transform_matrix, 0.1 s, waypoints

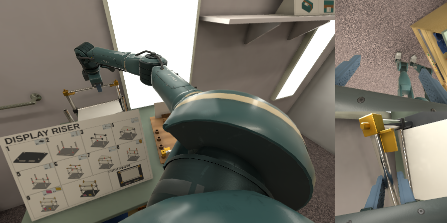R 659 -477 242, 34 -23 -91, -73 54 -41, 23. L 415 339 299, 0 0 -100, 0 -100 0, 110. Base. Head -64 38. Camera 67 -77 571, 34 -71 -62, -90 -44 0
right matrix: -0.589 -0.734 0.337 0.659 -0.808 0.543 -0.230 -0.477 -0.014 -0.408 -0.913 0.242; gripper: 0.023
left matrix: 1.000 0.000 -0.001 0.415 0.000 -1.000 0.000 0.339 -0.001 0.000 -1.000 0.299; gripper: 0.110
base: 0.000 0.000 0.000
head: -1.117 0.669

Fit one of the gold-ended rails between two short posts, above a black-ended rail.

right matrix: -0.585 -0.743 0.324 0.659 -0.811 0.537 -0.231 -0.476 -0.002 -0.398 -0.917 0.248; gripper: 0.027
left matrix: 1.000 0.000 0.000 0.415 0.000 -1.000 0.000 0.339 0.000 0.000 -1.000 0.299
head: -1.113 0.670
